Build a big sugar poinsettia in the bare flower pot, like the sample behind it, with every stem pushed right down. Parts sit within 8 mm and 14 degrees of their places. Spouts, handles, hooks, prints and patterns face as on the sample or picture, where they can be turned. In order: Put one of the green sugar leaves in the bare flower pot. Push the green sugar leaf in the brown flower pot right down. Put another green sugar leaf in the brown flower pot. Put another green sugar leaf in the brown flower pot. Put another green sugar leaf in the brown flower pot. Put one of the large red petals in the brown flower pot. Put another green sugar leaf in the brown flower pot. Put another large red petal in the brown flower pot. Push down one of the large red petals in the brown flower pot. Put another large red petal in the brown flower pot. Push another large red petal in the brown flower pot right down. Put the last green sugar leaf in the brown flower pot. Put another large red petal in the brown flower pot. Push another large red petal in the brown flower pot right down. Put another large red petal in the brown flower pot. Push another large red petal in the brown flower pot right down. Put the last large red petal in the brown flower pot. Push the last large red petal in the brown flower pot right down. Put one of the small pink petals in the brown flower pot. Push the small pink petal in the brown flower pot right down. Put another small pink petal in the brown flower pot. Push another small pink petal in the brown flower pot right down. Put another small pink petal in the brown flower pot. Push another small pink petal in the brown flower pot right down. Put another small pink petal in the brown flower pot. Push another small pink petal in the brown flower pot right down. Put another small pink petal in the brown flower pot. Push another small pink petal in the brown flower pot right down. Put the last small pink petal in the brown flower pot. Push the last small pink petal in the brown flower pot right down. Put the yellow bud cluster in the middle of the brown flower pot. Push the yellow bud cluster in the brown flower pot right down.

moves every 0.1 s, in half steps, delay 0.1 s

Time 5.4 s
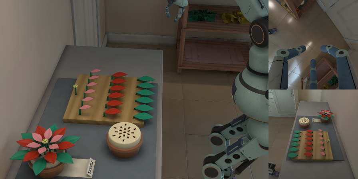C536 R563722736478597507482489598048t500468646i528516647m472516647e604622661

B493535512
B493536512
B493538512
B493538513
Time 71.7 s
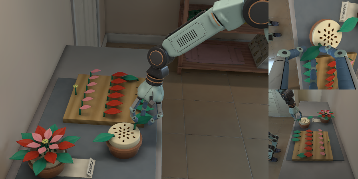C536 R514712503481597488417490555042t500470646i525514647m476515647e591598488

hold
R500500500500500500500
hold
hold
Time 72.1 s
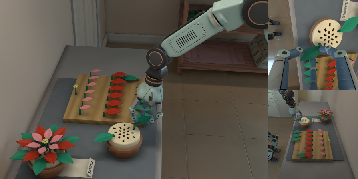C536 R514713503481598489417490555042t500470646i525514647m476515647e590598487

R495502496504500489500
R493506495510500478500
R492508497513500475500
R494508498511500481500
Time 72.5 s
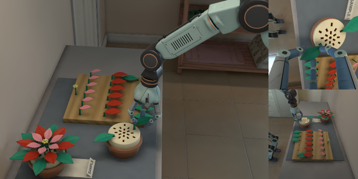C536 R514713502491599494416496554042t500470646i525514646m476514647e588601487

R496506499507500488500t500499500m502498499
R498506499t500499501m502497499
R500506500501500498500t500499501m503497499
Rm503497499
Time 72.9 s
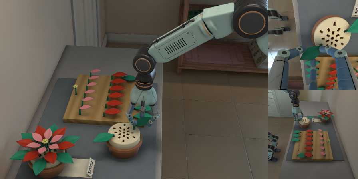C536 R513714502499600498416500554043t500469647i525514646m476514647e584604485

Rt500501500
Rt500503499
hold
R500504500499500502500
R502510501499500504500
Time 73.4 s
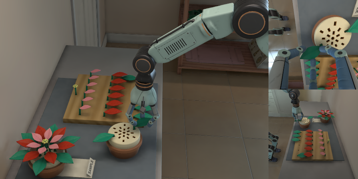C536 R513715502499600498416500554042t500469647i525514646m476513647e584605485

R502512501
R500510500
R500510500
R500508500
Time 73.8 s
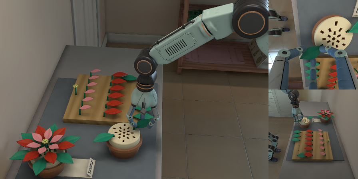C536 R513716502497600498416499554042t500469647i525514646m476513647e584605486

Rt500501499m501500499
Rt500502499m502500499
Rt500503499m503500499
Rm504499499
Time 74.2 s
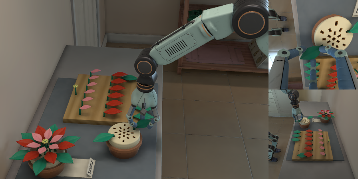C536 R513717502497600498416498554042t500469647i524514646m475514647e584605486

Rm503499499
R500502500t500501500m501499500
R500498500t500498500i501500500m499500500
R500496500t500496500i503501500m497501500
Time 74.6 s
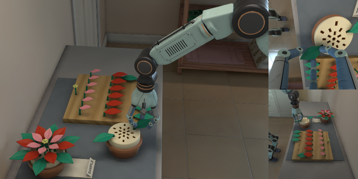C536 R513717502497600498416499554042t500470647i525514646m476515647e584605486

R500492500
R499476502500502500500t500499500m497502500
R502462513499504502500i502501500m497501500
R508474554498516506500
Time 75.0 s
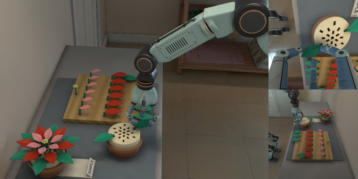C536 R513713503497600498416499555049t500466647i527515646m473516647e585604486

R513494598497528509500i501501501
R516516621496534511500
R517528623498534512500
R518534621500534513500
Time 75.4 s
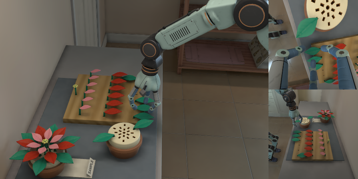C536 R516713524489599496430495571051t500467647i529516647m471517647e588603494

R516534619500534513500
R516530608500532513500
R513528592502528511500
R509526563502520507500
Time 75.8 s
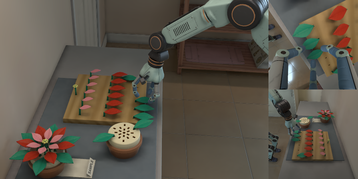C536 R518720548480598499450491586051t500467647i528516647m471517647e588609506

R505522538501512504500
R504514518
hold
R500500500502500501500
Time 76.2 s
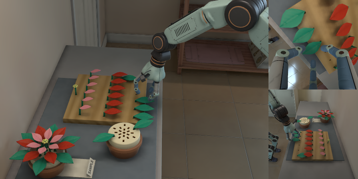C536 R519724556477597501457489590051t500467647i528516647m471517647e588612512

hold
hold
R498510499500496500500
R499520497500492500500
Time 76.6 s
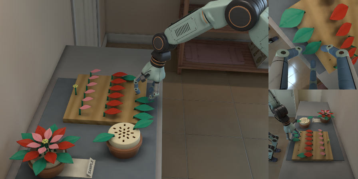C536 R519724556477597502457488589051t500467647i528516647m471517647e588612511

R499526497
R498524499500496500500
R496518501
R493510502
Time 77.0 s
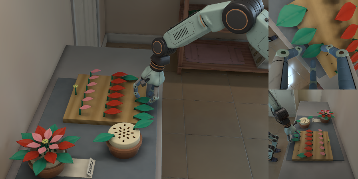C536 R519729556477597500453488587051t500467647i528516647m471517647e587615513

R487504500
R487502500
R491502501
hold
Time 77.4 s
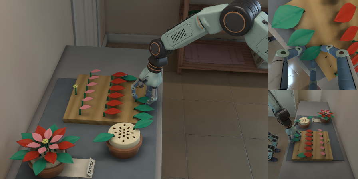C536 R516730556477597500453488587051t500467647i528516647m471517647e585617513

hold
hold
Rt500503500i497499500m503498500
hold
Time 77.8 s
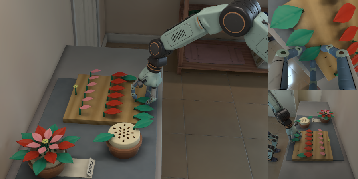C536 R516730556477597500453488587050t500467647i528516647m471517647e585618513

Ri497498500
Rm503498500
Rt500502500m504498499
Rt500503500m504498499
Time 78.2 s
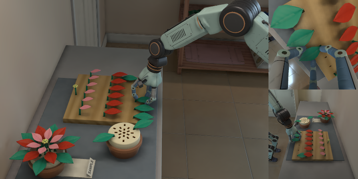C536 R516730556477597500453488587045t500469647i525514647m473515647e585618513

Rm504498499
Rt500504499
Rm504497499
hold
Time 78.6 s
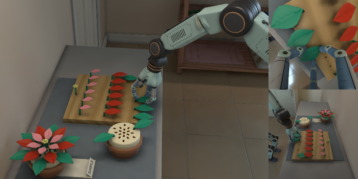C536 R516730556477597500453488587043t500470647i525514647m475516647e585618513

hold
R498498499501500498500
R498496499
R498494499
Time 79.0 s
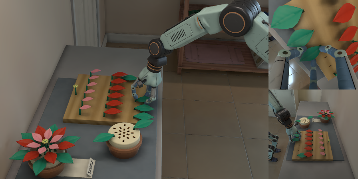C536 R516730556477597501453488587042t500471647i525514647m475515647e585618513

R500490500
R500490500
R500492500
R500494500
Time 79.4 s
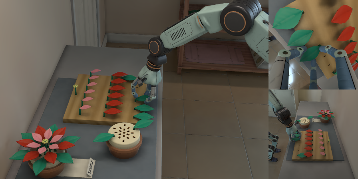C536 R516728556477597501453488587042t500471647i525514647m476515647e585617513

hold
hold
hold
R500498500
R500496500
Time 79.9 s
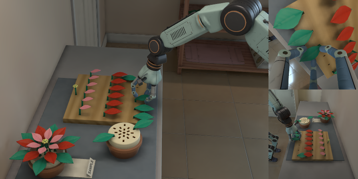C536 R516728556477597501453488587042t500471647i525514647m476515647e586616512

R500492500
R500490500
R500486500
R498480499
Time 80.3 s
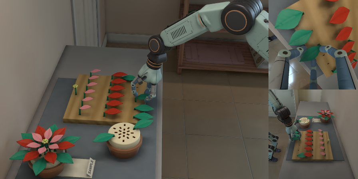C536 R516726556477597501453488587042t500471647i525514647m476515647e586616512

R499464491500502500500
R498450476500506500500
R498448435500514500500
R496454394500522500500
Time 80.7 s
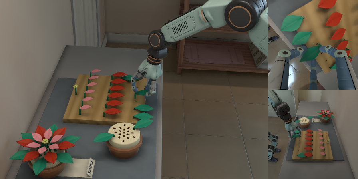C536 R516719554477597501455488588042t500471647i525514647m476515647e588611509

R493458372498526499500
R493460368498526499500
R492460369498528499500
R493460368498528499500
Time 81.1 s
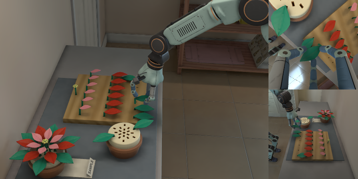C536 R515709528478597505471488595042t500471647i525514647m476515647e592598494

R492470369498528499500
R492484369498528499500
R492504382498526499500
R492520404498520499500
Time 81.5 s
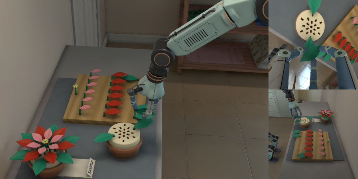C536 R514703500480597510492488599042t500471647i525514647m476515647e596592480

R496530435498514499500
R498530465500508500500
R498518487
hold
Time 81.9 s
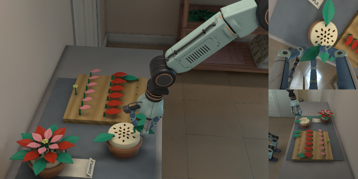C536 R514708485481597512503488599042t500471647i525514647m476515647e593594474

R502500501497500501500
hold
R500500500500500500500
hold
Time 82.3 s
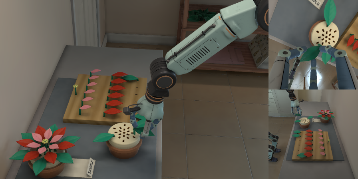C536 R514709484481597511503489599042t500471647i525514647m476515647e593594474

hold
R498508499
R499514497
R499514497
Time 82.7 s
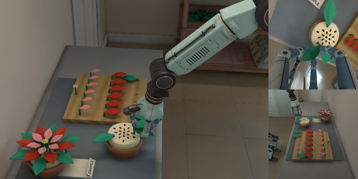C536 R513709484481597512503489599042t500471647i525514647m476515647e593594474

R500510500501502503500
R502508501
R502508501
R500506500497502497500
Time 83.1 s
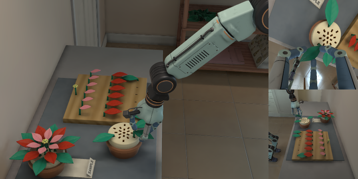C536 R513712484480597512504488599042t500471647i525514647m476515647e592595473

R497504501494502494500
hold
R499502502
hold
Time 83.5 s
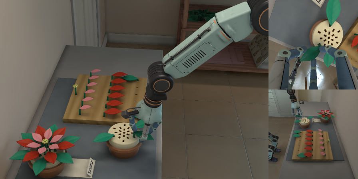C536 R513713484483598510505491599042t500471647i525514647m476515647e590596474

hold
R499504502496500494500
R499506504490498488500
R497506503488498485500
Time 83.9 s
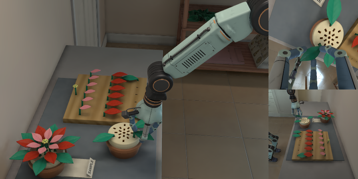C536 R514713484485598509505492600042t500471647i525514647m476515647e590597475

R497508501490500486500t500498500i499500500m501497500
R498514499495500490500m502496499
R498516499t500497500m502495499
R500516500
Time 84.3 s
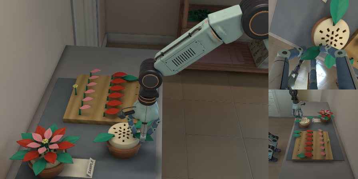C536 R513715484494600502504498600043t500469647i525514647m476514647e586601476

R502516501t500501499m503496499
R502514501t500504499m504498499
R502512501
R500510500
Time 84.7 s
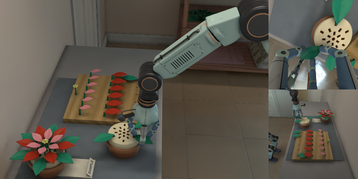C536 R513717484494600503504498600044t500467647i525514646m476512647e585602476

hold
hold
R500502500t500502500m501500500
R500498500t500501500
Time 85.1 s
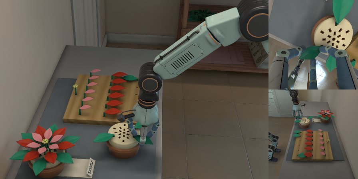C536 R513718484494600503503498600043t500467647i525514646m476513647e585602476

R500496500t500499500i501500500m499500500
R500492500t500497500i502501500m497501500
R499478502
R500466511500498500500t500499500i502502500m496502500
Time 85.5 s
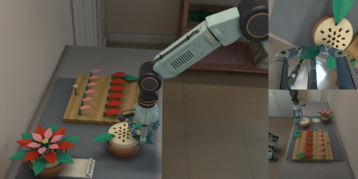C536 R513717484494600502504498600046t500466647i525515647m475514648e585602476

R505470544501490503500t500502500i502501500
R509482582504480506500m498502499
R510492606505474508500m499501499
R513498616505472508500
